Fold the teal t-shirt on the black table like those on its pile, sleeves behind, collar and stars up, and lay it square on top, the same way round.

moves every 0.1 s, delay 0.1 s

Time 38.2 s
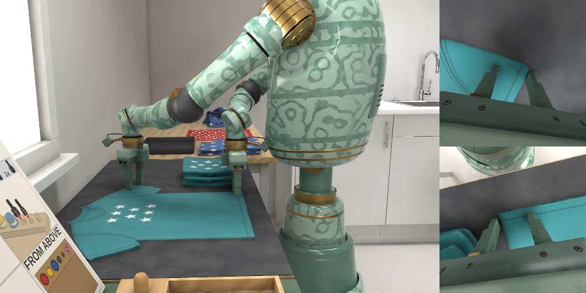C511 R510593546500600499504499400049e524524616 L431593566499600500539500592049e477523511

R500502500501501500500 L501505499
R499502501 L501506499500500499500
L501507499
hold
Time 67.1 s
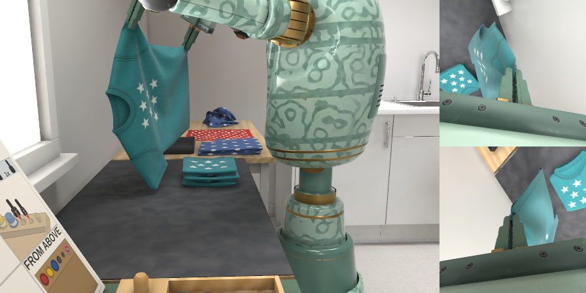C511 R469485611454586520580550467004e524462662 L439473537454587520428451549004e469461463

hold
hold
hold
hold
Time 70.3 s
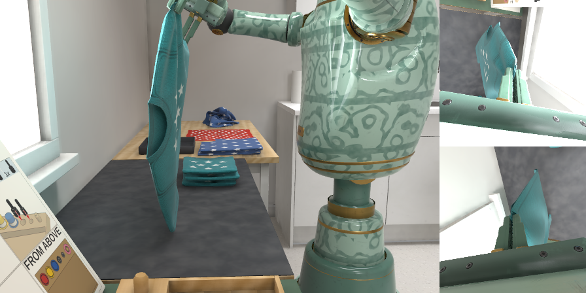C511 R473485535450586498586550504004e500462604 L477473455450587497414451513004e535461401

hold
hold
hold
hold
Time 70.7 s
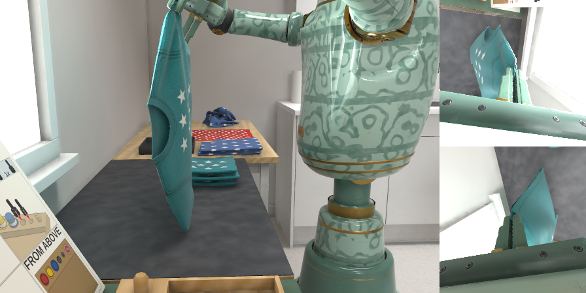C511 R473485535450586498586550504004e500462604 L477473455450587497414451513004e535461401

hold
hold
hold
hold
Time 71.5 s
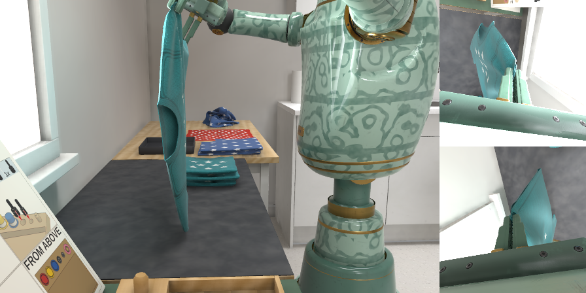C511 R473485535450586498586550504004e500462604 L477473455450587497414451513004e535461401

hold
hold
hold
hold
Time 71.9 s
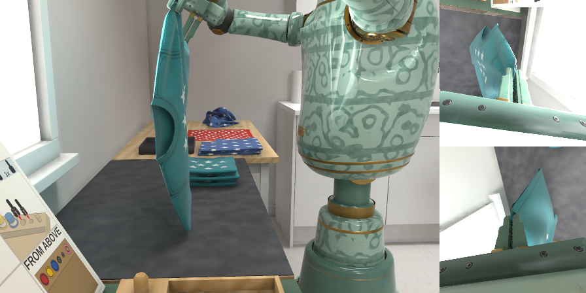C511 R473485535450586498586550504004e500462604 L477473455450587497414451513004e535461401

hold
hold
hold
hold
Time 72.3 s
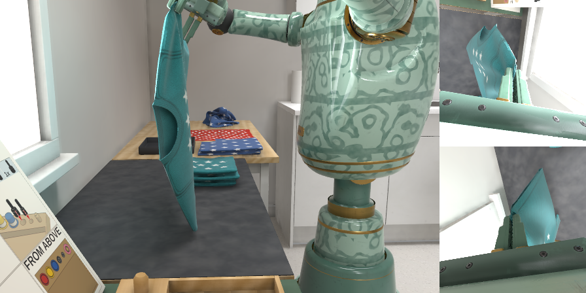C511 R473485535450586498586550504004e500462604 L477473455450587497414451513004e535461401

hold
hold
hold
hold
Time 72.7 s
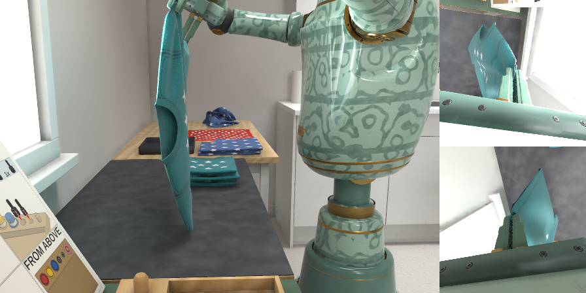C511 R473485535450586498586550504004e500462604 L477473455450587497414451513004e535461401

hold
hold
hold
hold
hold
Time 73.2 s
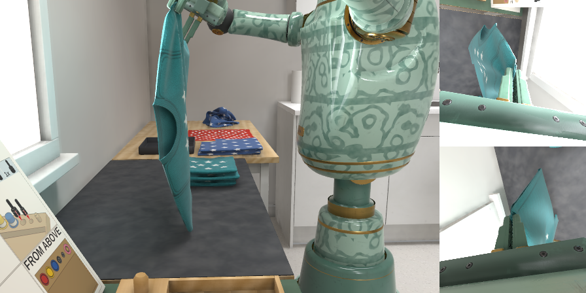C511 R473485535450586498586550504004e500462604 L477473455450587497414451513004e535461401

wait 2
R496501501 L496500501
R491502502500500501500 L491500502500499501500
R486503503500500502500 L486500504500499502500
R484503503500500503500 L484500504501499503500
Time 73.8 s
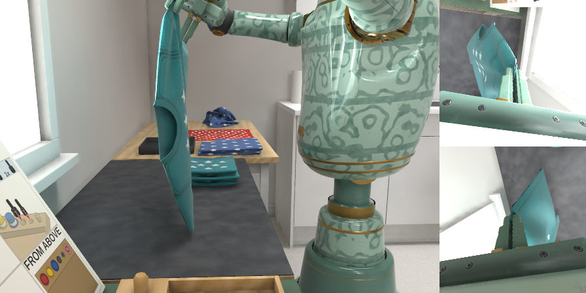C511 R469486536449586498586551504004e500465604 L473473456449586497414450513004e533461403

R483503504 L483500505
R483503504500500503500 L482500504501499503500
R481504504500500503500 L481500505500499503500
R479505504500500503500e499521498 L479500505500499503500
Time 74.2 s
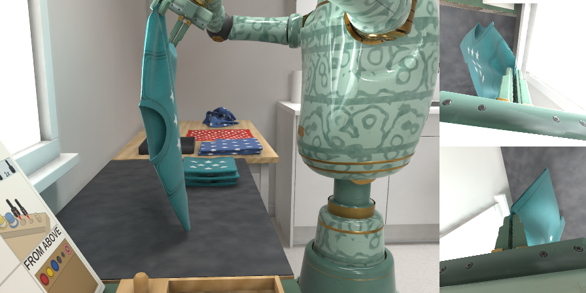C511 R463487537446584498584554503004e499470604 L467474457447585497416447511004e529463406

R478504504500500503500e499522496 L478501506501499503500
R478505504500500504500 L477501505501499504500
R478505505500500504500 L477500505501499504500
R477505505500500504500 L477500506501499504500
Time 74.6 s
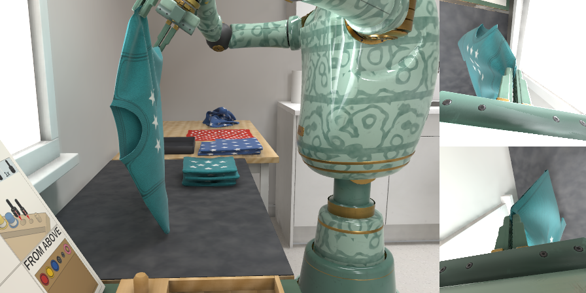C511 R453490539443582498582557503004e499479602 L457474459444582498418444510004e524466410

R477504505 L477500506500499504500
R477505504500500503500 L477500506500499504500
R477505504500500504500 L477500506501499504500
R478504505500500504500 L477500506501499503500
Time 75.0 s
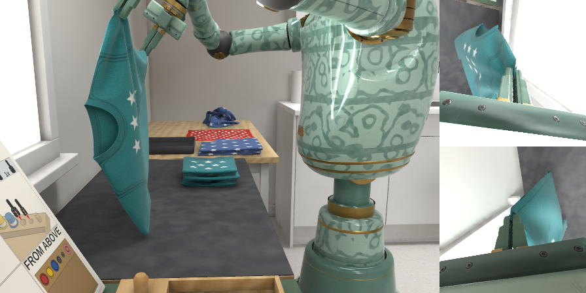C511 R443492541440580498580560503004e499484600 L447474462440580497420440509004e519468416

R479504505500499504500 L478500505501499503500e490508513
R479504504499499504500 L479500505501499504500e490508513
R480504503499500503500 L480500505500499504500e491507513
R481503503500500503500 L481499505500499503500
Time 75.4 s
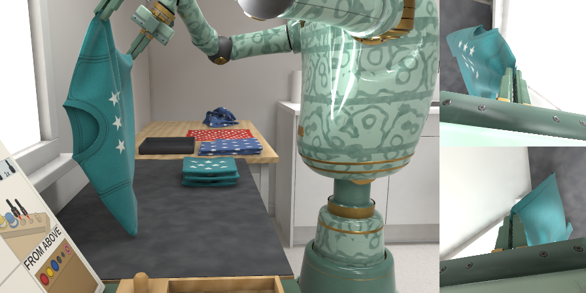C511 R434494543437577497577564503004e499488599 L437475464437577498423437507004e514471421

R483502504500500503500 L483499504501499503500
R485503504500500503500 L485500504501499503500
R487502503 L487500504
R489502502500500502500 L489500503500500502500
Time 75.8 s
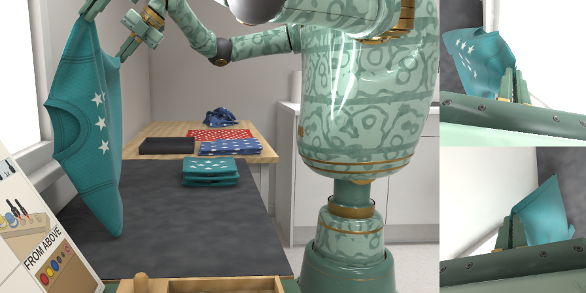C511 R427496544434575497575566503004e499488598 L430475466434575497425435506004e512472426

R494501501 L494499502
L499499501
R501499500
hold
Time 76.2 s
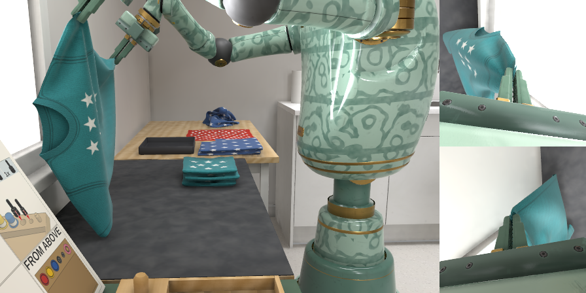C511 R424496544433574497574567503004e499488597 L428475467433575497425434506004e511472427

hold
hold
hold
R502498500
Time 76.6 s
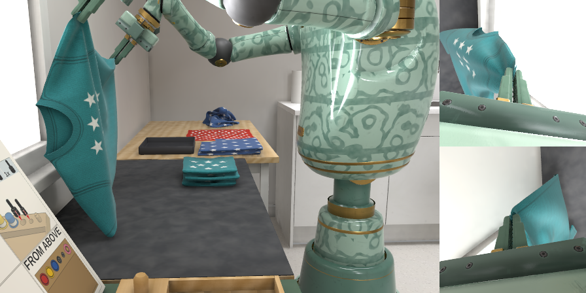C511 R424496544433574497574567503004e499488597 L428475466433575497425434506004e511472427

hold
hold
hold
hold
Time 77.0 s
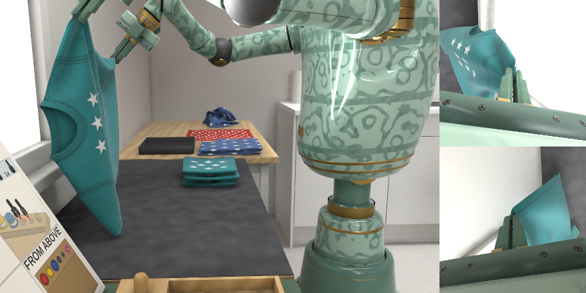C511 R425496544433574497574567503004e499488597 L428475466433575497425434506004e511472427

hold
hold
hold
hold
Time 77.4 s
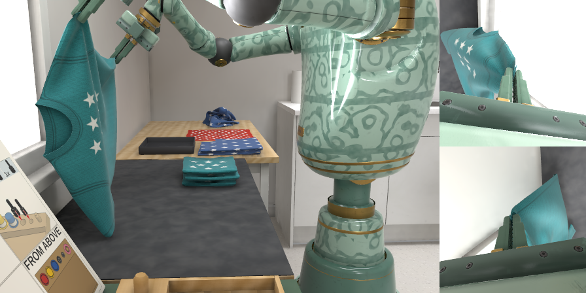C511 R425496544433574497574567503004e499488597 L428475466433575497425434506004e511472427

hold
hold
hold
hold
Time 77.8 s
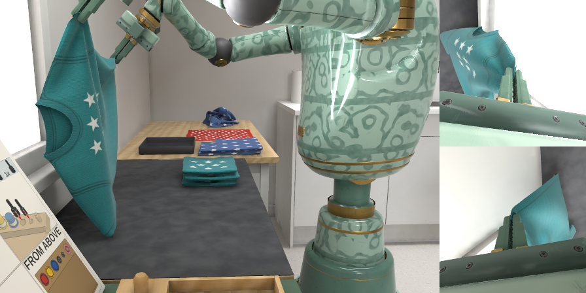C511 R425496544433574497574567503004e499488597 L428475466433575497425434506004e511472427

hold
hold
hold
hold
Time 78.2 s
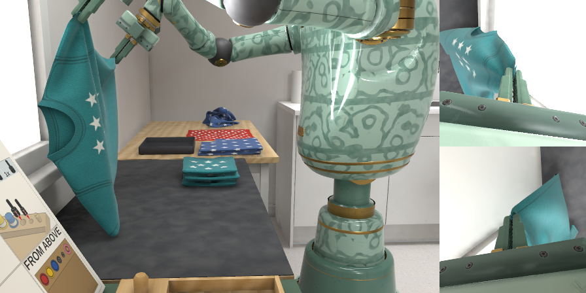C511 R425496544433574497574567503004e499488597 L428475466433575497425434506004e511472427

hold
hold
hold
hold
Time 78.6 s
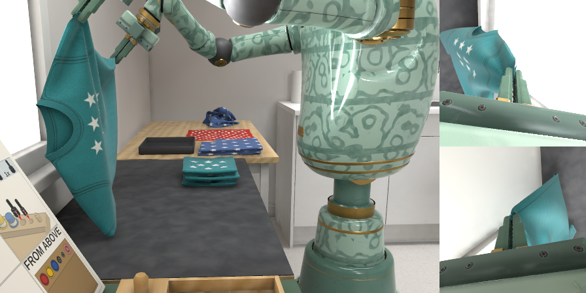C511 R425496544433574497574567503004e499488597 L428475466433575497425434506004e511472427

hold
R499496500500500499500 L499498500501499499500
R498492501500500498500 L498497499501499498500
R497488501500500497500 L497497499501499497500
R496487502500500497500 L497497499501499497500
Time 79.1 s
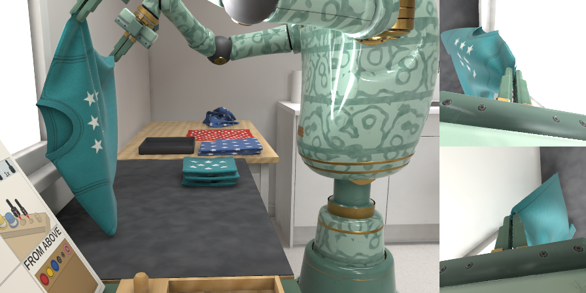C511 R424493545435576497576565503004e499486596 L427475466436577497423436505004e510470429

R496486502500500496500 L496496500501498497500
R495485502501500496500 L496496499502498496500
R495485502501500496500 L496496499502498496500
R496486501500500496500 L496496499501498496500
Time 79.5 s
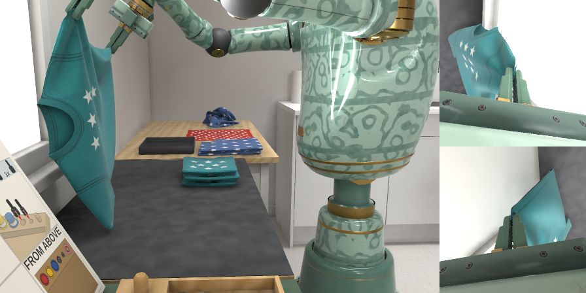C511 R421488545440580498580560503004e497479592 L425473466440580498420440502004e509467432

R497487501500500497500 L497497499501499497500
R498490501500500497500 L498497500501499497500
R499494501
hold
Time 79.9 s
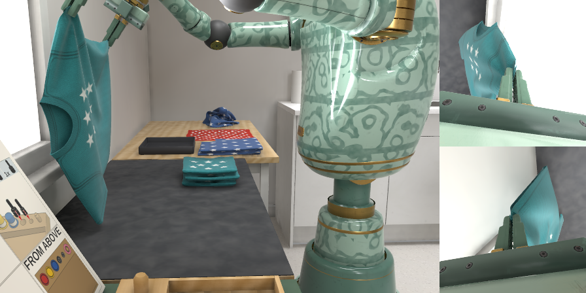C511 R420484546444583498583556503004e497475589 L423472465444583498417444500004e508465435

hold
hold
hold
hold
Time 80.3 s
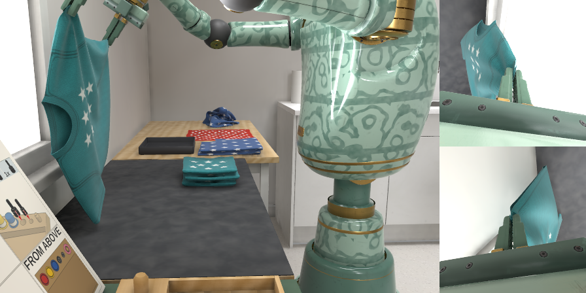C511 R420484546444583498583556503004e497475589 L423472465444583498417444500004e508465435

hold
hold
hold
hold
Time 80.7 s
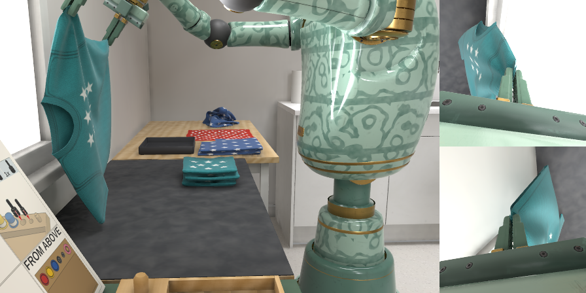C511 R420484546444583498583556503004e497475589 L423473465444583498417444500004e508465435

hold
hold
hold
hold
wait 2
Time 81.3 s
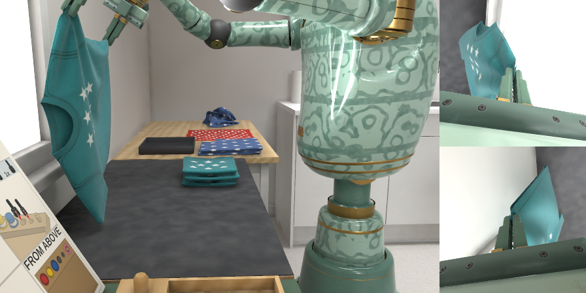C511 R420484546444583498583556503004e497475589 L423473465444583498417444500004e508465435

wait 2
R502500500 L502500500
R508502500 L508502501500500499500
R515504501501500499500 L514505501
R520506501 L519506501500500499500
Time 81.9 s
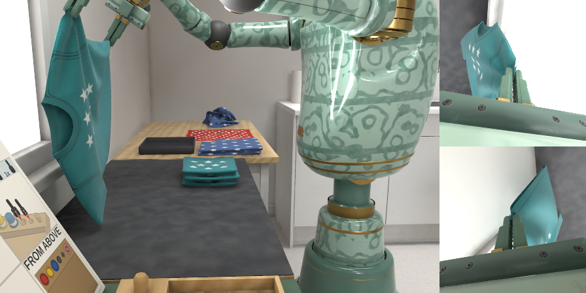C511 R423485546444583498583556503004e497476591 L426474466444583498417444500004e509466433

R522508501500499498500 L522507500500500499500
R523510501500499498500 L524509501500501498500
R525511501500500498500 L525511501
R526514500501500498500e503512511 L526512501500500497500
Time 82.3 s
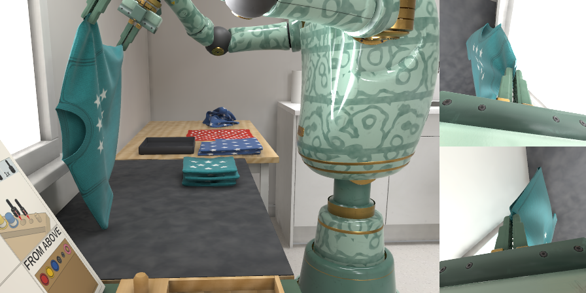C511 R432489546445584498584555503004e498481597 L435477466445584498416445501004e512469426

R527515500501500497500 L526513501500500497500
R527518500500500497500 L527514501500501497500
R527521500500500497500 L527516501500501497500
R528526499500500496500 L527517501500501496500
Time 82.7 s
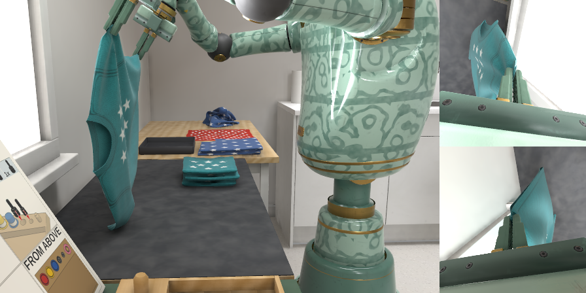C511 R443496546448585498585552503004e500486603 L446484466448585498415448502004e516471419

R528528499500500496500 L527518501500501496500
R527531499500500496500 L528520500500501496500
R527532499500500496500e507518509 L528521501500501496500
R528532499501500496500 L527521501499501496500
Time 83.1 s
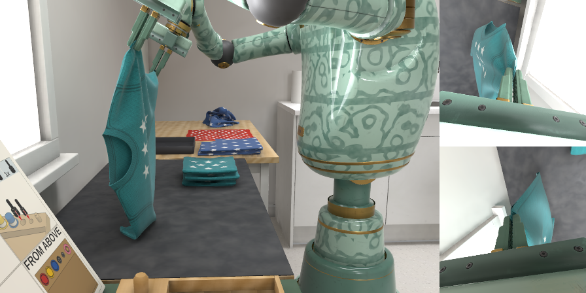C511 R454509546452588498588548503004e503492608 L457492467452588498412452504004e521474413

R527531500501500496500 L527522501499501496500
R527530500500499495500 L527522501500501495500
R527529500500499494500 L527523501500501494500
R526529500500500494500 L526525501500501494500
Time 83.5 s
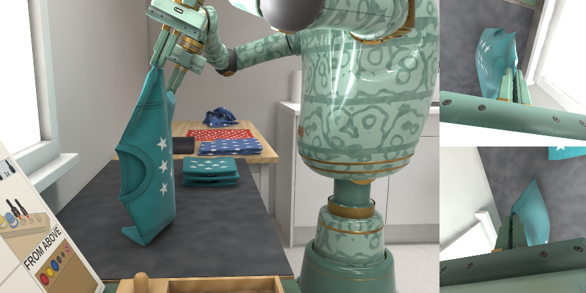C511 R467523546458591498591542504004e506498612 L470503467458591498409458506004e525476408

R525529500500500494500e508516504 L526526501499502494500
R525529501501500494500e509517504 L525525501499502494500
R525528501501500494500e509516504 L525525501500501494500
R524526500500500494500 L524525501500501494500
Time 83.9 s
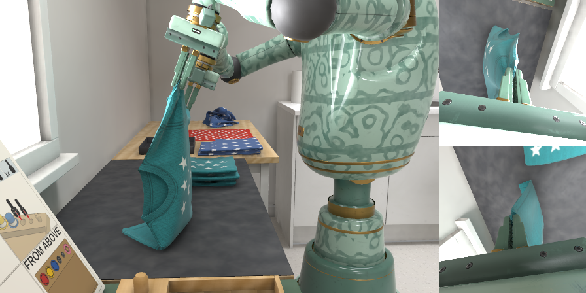C511 R476534546465594499593535504004e509504614 L479512468464593499407465508004e529480405

R524526500500500494500 L524525501500502494500
R523525501500500495500 L523523501500502494500
R522524501500500495500 L522522501500502495500e507513497
R521523501500500495500 L521522501499502495500
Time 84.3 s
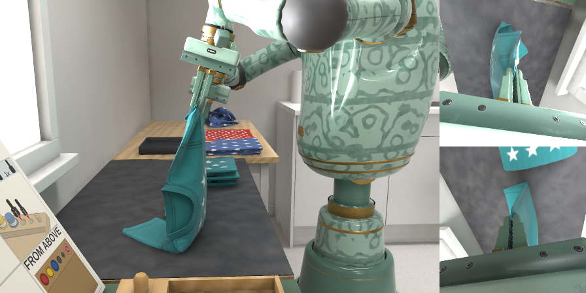C511 R485545546472596499596528504004e513510615 L488522468472596499405472511004e532484403

R520522501501500495500 L521521501499502495500
R520520501501500495500 L520520501500502495500
R519519501500500495500 L519519501500502495500
R517518501500500495500e511514502 L517518501500501495500
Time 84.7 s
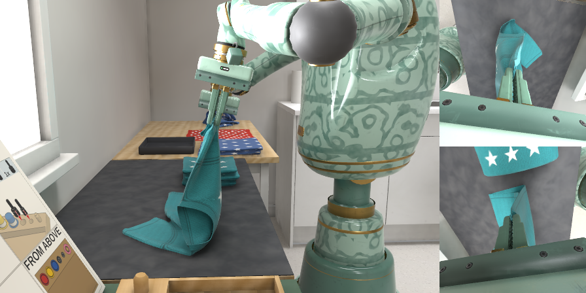C511 R493554547478598500598522504004e517515616 L496531468478598500403478514004e535489402

R516517501500500496500 L516517501500501495500
R514515501500500496500 L515516500500501496500
R514514501500500496500 L514515500499502496500
R512512501500500497500 L513513501
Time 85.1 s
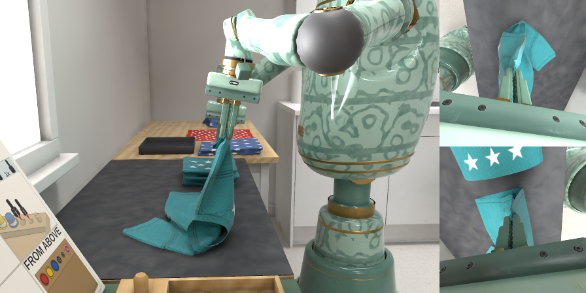C511 R499560547484599500599516504004e521519617 L502538469484599499403484516004e537492401

R510510501500500498500 L511511501500501497500
R507506500 L507506501
R503502500500500499500
hold
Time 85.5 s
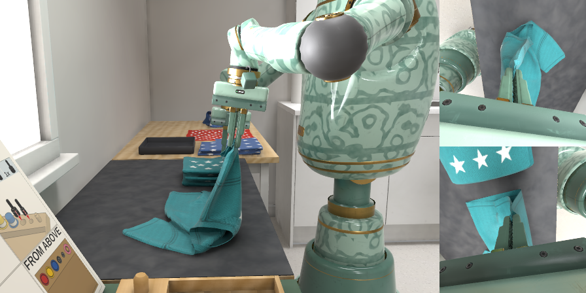C511 R502563547486599500599514504004e522521617 L505541469486599500402486517004e538493401

hold
hold
hold
hold
